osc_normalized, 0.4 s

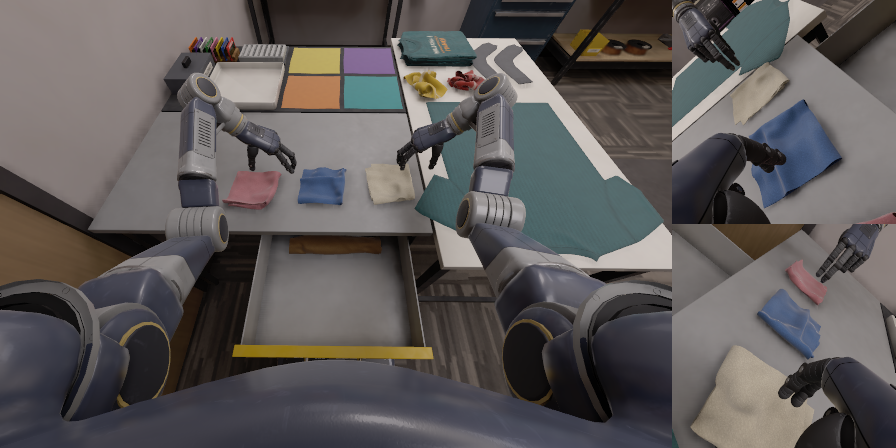R 601 -244 855, 0 2 -100, 1 100 2, 74, tips 15 3 127, 23 91 125, 6 92 125, -10 40 66, -21 39 60. L 583 189 863, 0 0 -100, 1 100 0, 96, tips 15 12 123, 24 -104 125, 6 -106 125, -10 -40 67, -21 -39 59. Base. Head 0 60. Camera 101 0 1371, 50 0 -87, 0 -100 0

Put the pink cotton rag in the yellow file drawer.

[0.015, 0.002, -0.082, 0.047, -0.007, 0.000, 0.06, 0.001, 0.069, -0.001, 0.000, -0.087, 0.001, 0.000, -0.094, 0.000, 0.000, 0.000, 0.000, 0.000, 0.000, 0.000, 0.000, 0.000, 0.000, 0.000, 0.000, 0.000, -1.00, 0.000, 0.000, 0.000, 0.000, 0.000, 0.000, 0.000, 0.000, 0.000, 0.000, 0.000, 0.000, 0.000, 0.000, 0.000, 0.000, 0.000, 0.000, 0.000, 0.000]
